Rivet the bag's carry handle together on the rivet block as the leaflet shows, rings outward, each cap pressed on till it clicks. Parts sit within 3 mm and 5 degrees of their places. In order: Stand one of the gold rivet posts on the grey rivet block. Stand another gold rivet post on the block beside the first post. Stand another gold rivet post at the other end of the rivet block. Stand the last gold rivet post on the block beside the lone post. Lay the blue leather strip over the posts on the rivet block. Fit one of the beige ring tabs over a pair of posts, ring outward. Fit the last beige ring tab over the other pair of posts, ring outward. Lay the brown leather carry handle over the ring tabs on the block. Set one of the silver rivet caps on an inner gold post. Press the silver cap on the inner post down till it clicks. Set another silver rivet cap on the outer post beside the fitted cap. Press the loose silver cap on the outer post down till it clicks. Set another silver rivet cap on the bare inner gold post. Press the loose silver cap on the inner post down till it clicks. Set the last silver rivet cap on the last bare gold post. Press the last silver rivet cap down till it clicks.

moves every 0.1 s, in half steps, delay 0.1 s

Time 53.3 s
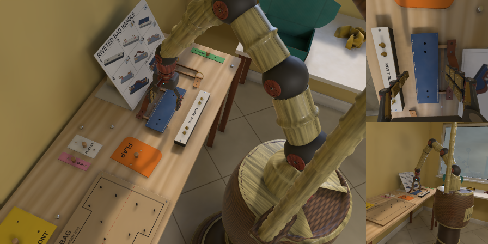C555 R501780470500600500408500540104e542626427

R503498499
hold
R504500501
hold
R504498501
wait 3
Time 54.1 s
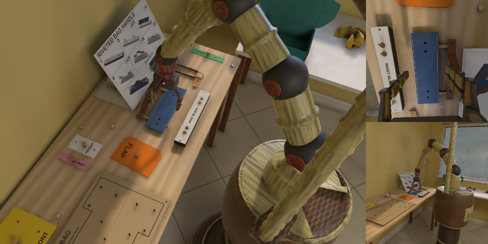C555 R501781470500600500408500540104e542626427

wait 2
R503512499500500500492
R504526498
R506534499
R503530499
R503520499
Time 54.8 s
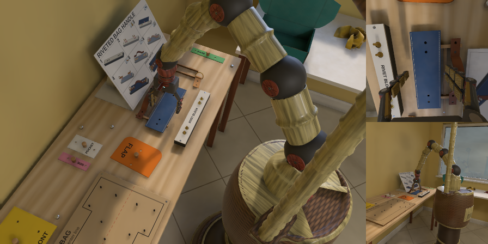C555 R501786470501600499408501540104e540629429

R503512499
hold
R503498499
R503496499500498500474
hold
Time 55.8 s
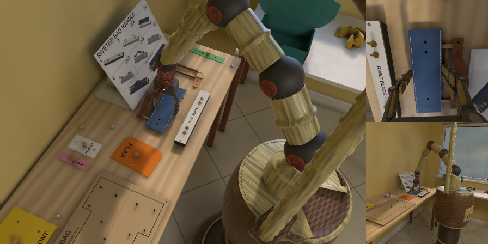C555 R501789470501600500408501539083e539632430

hold
hold
hold
R503482499
R507464497
R524448490
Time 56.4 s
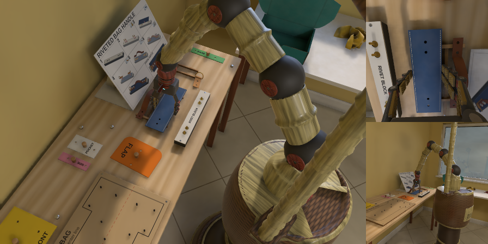C555 R501787470500600500408501539083e540631430

R548450480
R571468471
R584490466
R587502465
R579502467500500500500
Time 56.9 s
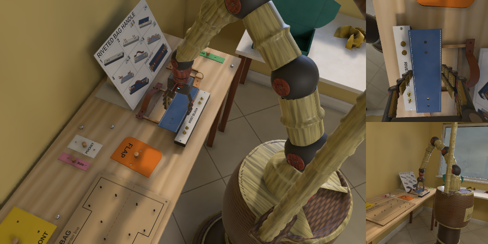C555 R517780463500600500408500539083e549620425

R563500473
R545498480
R527498489
R516498494
hold
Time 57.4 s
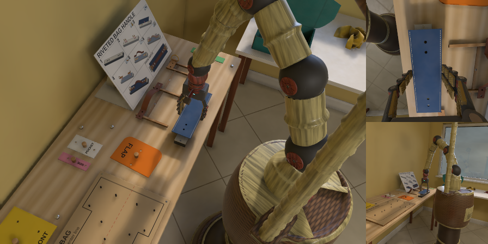C555 R529781458500600500408500539083e555617424

hold
hold
hold
hold
R501496498
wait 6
R501498498
R502500497
R502504497
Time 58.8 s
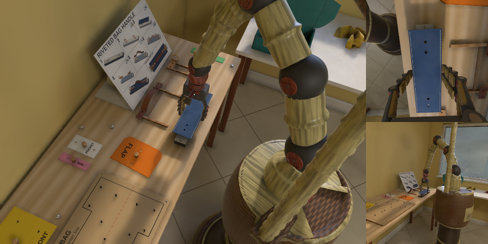C555 R530781458500600500408500539083e556616424

R503508499
R502510501
R503510499
R501512498
R501510498
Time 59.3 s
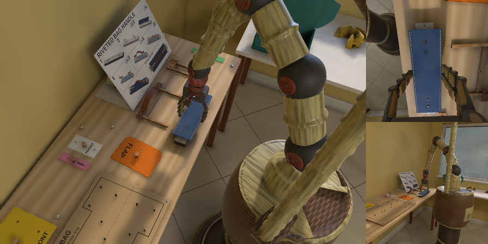C555 R530784458500600500408500539083e554618426

R503506499
hold
hold
R501496498
R501496498500500500511
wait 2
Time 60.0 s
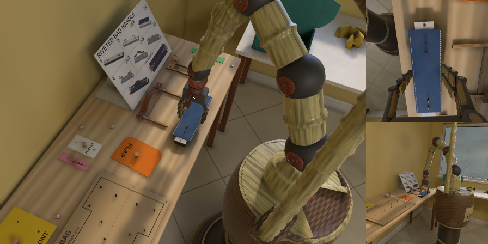C555 R530785457500600500408500539083e554620427

hold
hold
hold
R503494499
R503478499
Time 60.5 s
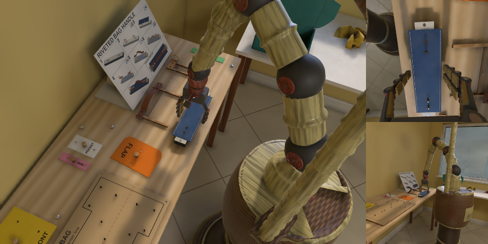C555 R530785457500600500408500539094e554620427

R501460506500500500460
R493452532500500500460
R484458562500500500460
R476476588
R473492600
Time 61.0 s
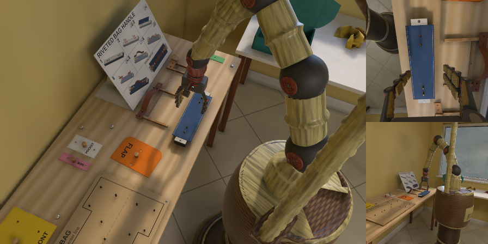C555 R527776466500600500408500539092e557616425

R474500606500500500461
R474498606502500501500
R473498603
R473498603
R473500603
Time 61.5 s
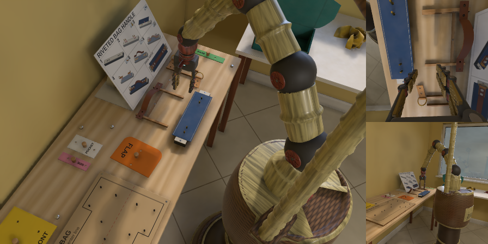C555 R519777494500600499408501539051e555626437

R472500604
R472500604
R471498602
R473498600
R475498592
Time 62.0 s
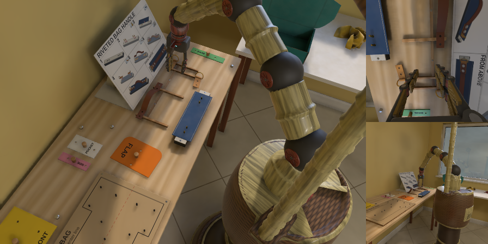C555 R511777522500600499408501539050e553642449

R480498576
R484498555
R490498532
R496496517
R499496504
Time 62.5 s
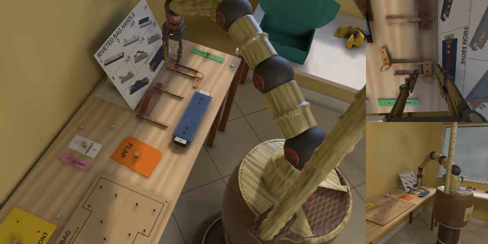C555 R507778539500600499408500539050e551657457

hold
hold
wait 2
R499496494
hold
hold
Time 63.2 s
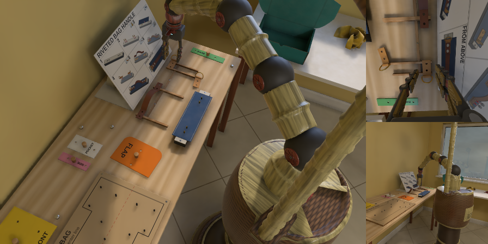C555 R506778539500600500408500539050e551658458

hold
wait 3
R502514497500500500485
R503530495
R505538493
R502530497
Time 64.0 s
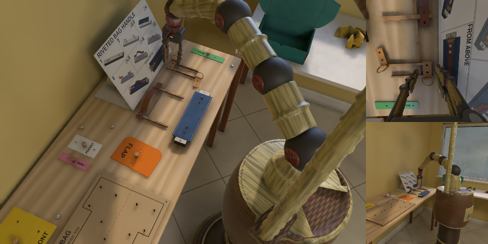C555 R507782538500600499408500539050e551660458

R502522497
R502512497
R499502497
R499498497
hold
R499498497500500500483
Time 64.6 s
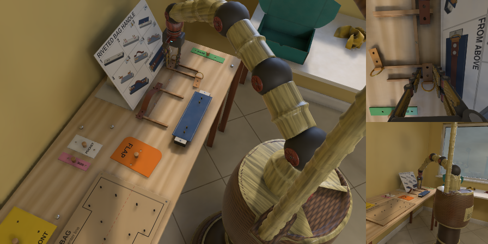C555 R507787538500600499408500539035e550664459

hold
hold
hold
hold
hold
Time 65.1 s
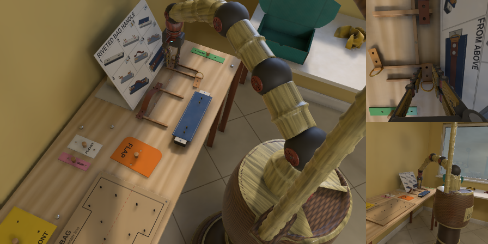C555 R507787538500600499408500539030e550664459

R502496497
hold
hold
hold
R501476496
R503458492500496500500
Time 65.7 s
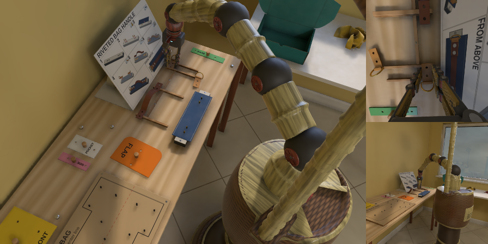C555 R507787538500600499408500539029e550664459

R505448479502484501500
R507458461500472500500
R506472453501464498500
R507486451499462497500
R507496451498462499500
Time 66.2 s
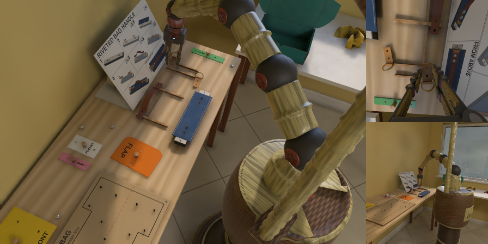C555 R508778532500600500403500523029e551652455

R508496452499462502500
R510494451500462500500
R510492451500462500500
R510494451498462499500
R508496452498464499500
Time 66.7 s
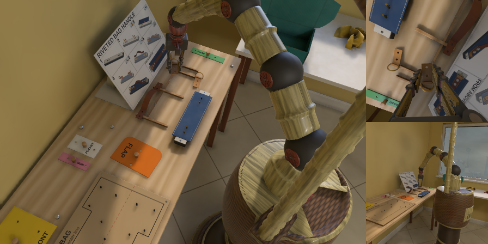C555 R510778520500600500401500487029e552642449

R508496452500464500500
R508496452500462500500
R508494452500462500500
R508494452498462499500
R508494452498462499500
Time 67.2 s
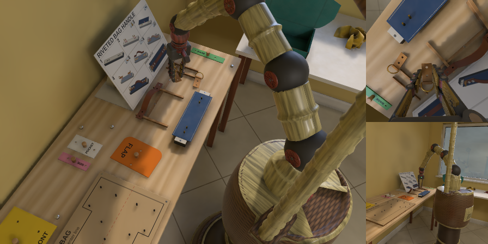C555 R512778509500600500409500458029e552635443

R508494452500462500500
R508496452500464500500
R508496452500464500500
R510494454498462499500
R510494454499462502500
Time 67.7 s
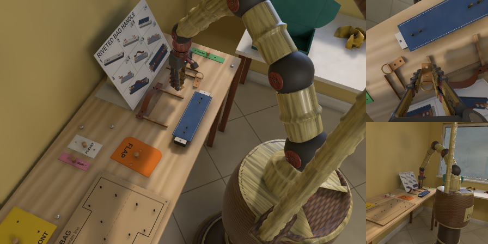C555 R515777495500600500432500427029e553629438

R510496454499462502500
R509496455500462500500
R509496455498462499500
R508496452498464499500
R507494454500464500500
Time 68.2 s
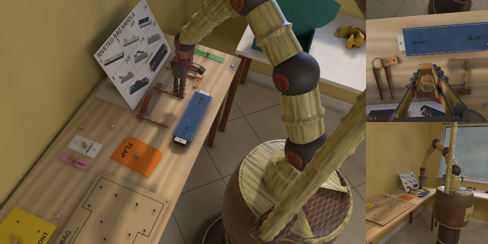C555 R517777485500600500458500409029e553624432

R509494455500462500500
R509496455500462500500
R510498454500462500500
R509496455500464500500
R511496456497464501500
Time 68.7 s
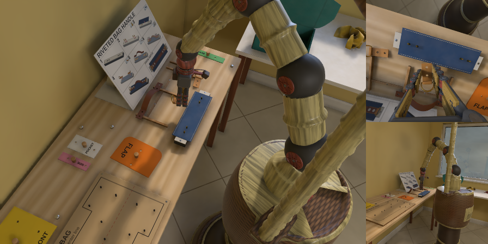C555 R519777472500600500495500400029e554620426

R511496456499462502500
R509496455500462500500
R509496455500462500500
R511496456500462500500
R509498458500462500500
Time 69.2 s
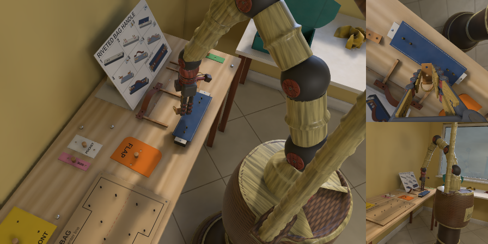C555 R521776460500600500529500404029e554616421

R509498458498462499500
R509496458497464501500
R509496455499464502500
R509496455500462500500
R511496456500462500500
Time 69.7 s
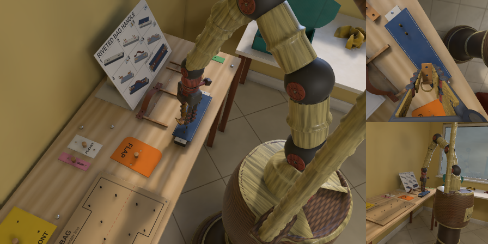C555 R523776449500600499559500420029e554613416

R509498458500462500500
R509498458499462502500
R509498458499464502500
R510500461500466500500
R510500468500472500500
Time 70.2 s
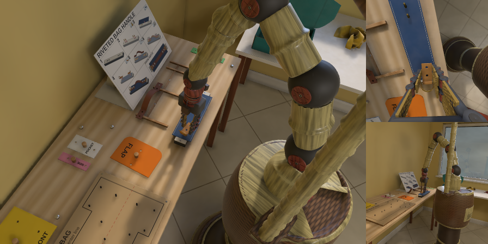C555 R525776437500600500583500445029e554611410

R506500477500480500500
R505500486497488501500
R503500492498492499500
R504498498500496500500
hold
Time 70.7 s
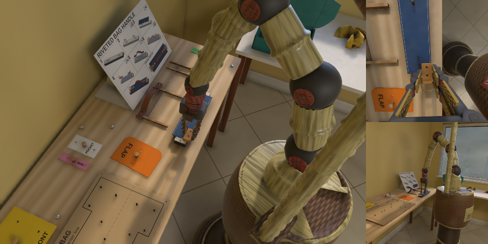C555 R526777432500600499592499460029e553611408

R503496499
hold
hold
hold
R504498501
R505498503
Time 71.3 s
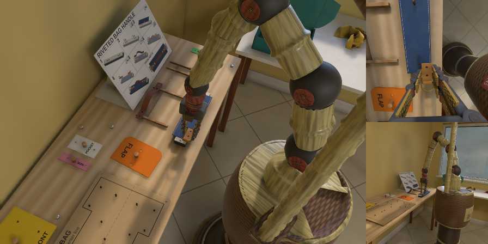C555 R526777432500600500592500461029e553611408

hold
hold
hold
hold
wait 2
R498498513
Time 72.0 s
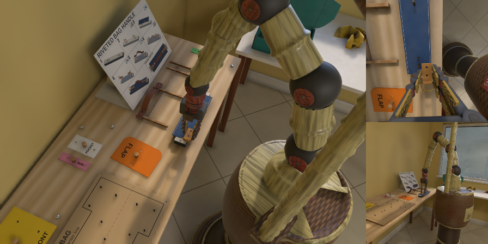C555 R526777432500600500592500461029e554611408

R491500528
R488502535
R486502534
R493500524
R497500515502500501500
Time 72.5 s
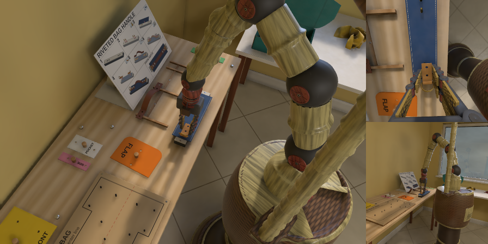C555 R524778439500600499592499461029e552613412

R501502506
R502504501
R503508499
R503510499
R503510499
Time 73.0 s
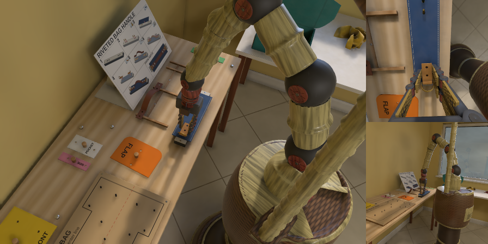C555 R523780440500600500592500461029e551614413

R502508501
R503508499
R503508499
hold
hold
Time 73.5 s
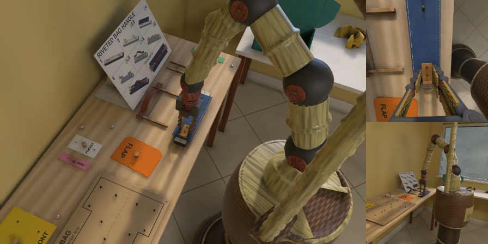C555 R523783441500600500592500461029e550617415

hold
R503498499
R503498499500500500510
R503498499500500500509
hold
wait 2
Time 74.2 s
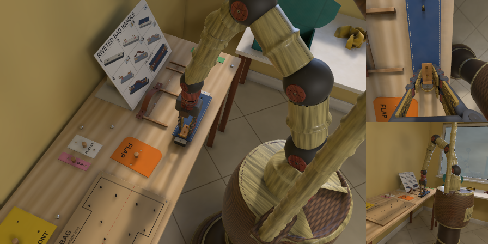C555 R523783441500600500592500461031e550617415

hold
R502496501
R502478501
R504458505500500500512
R507444529500498500500
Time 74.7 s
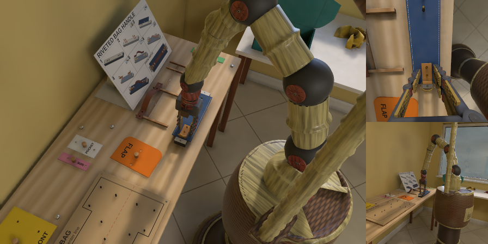C555 R523782441500600500592499461038e550616414

R514446558500496500500
R519468588500496500500
R524496604500496500500
R525510609500494500500
R525510609500494500500
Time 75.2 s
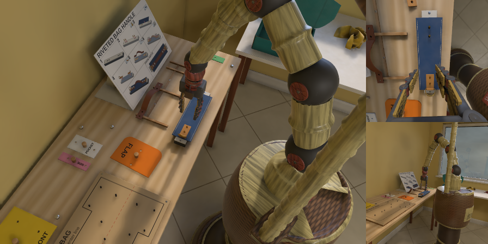C555 R526773457500600500593500463050e558613418

R525508609502494501500
R525508609503494499500
R526510607503492499500
R523512608503492499500
R524512606503492499500
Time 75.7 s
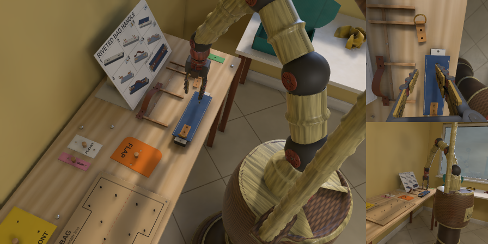C555 R532776486500600499595500469050e562622434

R521514600503492499500
R518510580503492499500
R512508557503494499500
R508502535503496499500
R503500517
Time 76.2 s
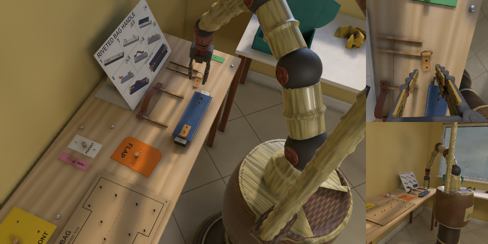C555 R537780510500600499597500476050e565632446

R501496506502498501500
hold
hold
hold
hold
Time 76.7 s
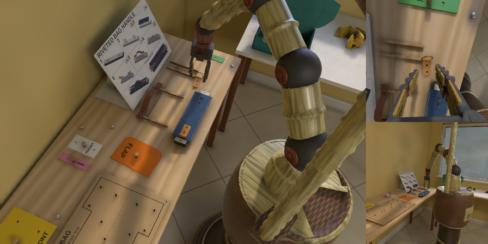C555 R537780513500600500597500477050e566634448

hold
R498496496
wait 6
R501514496500502500490
R501532496
R501542496
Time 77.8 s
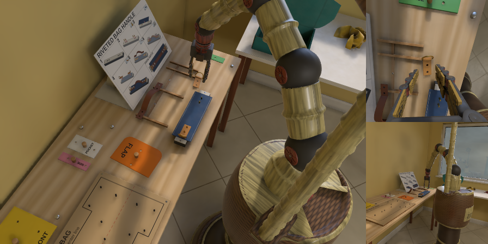C555 R537781513500600500597500477050e565634448

R501536498
R502526497
R501514496
R499502497
hold
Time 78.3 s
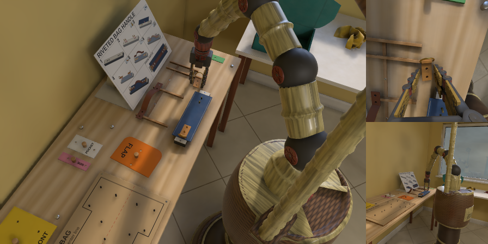C555 R537790512500600500597500476040e564640451

hold
R499500497500500500483
hold
hold
hold
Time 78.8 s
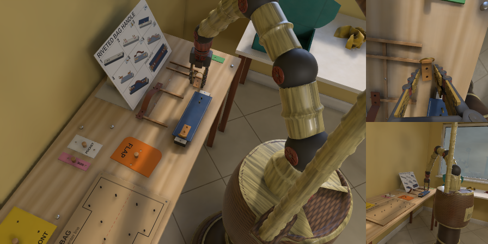C555 R537790512500600500597500476040e564640451

hold
hold
R499500497
hold
R502498497
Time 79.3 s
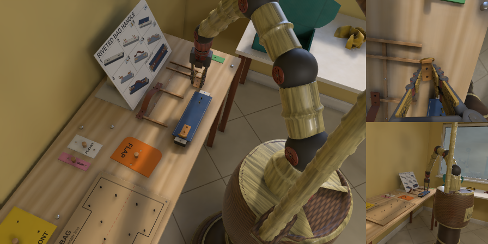C555 R537790512500600500597500476029e564640451

R506494495
R512494494
R516498494
R513500495500502500510
R508500496500502500508
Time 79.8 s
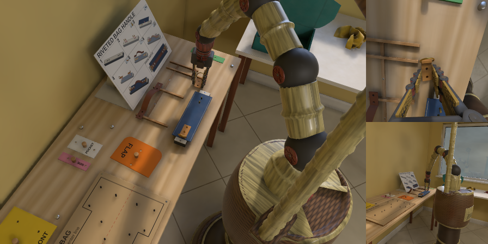C555 R539790512500600500597500476029e565640451

hold
hold
hold
hold
R501500496500500500490
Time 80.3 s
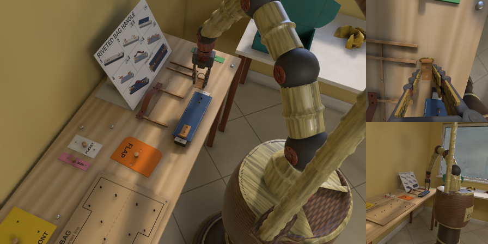C555 R540790512500600500597500475036e565639451

R501500496500500500490
R501500496500500500484
hold
hold
hold
hold
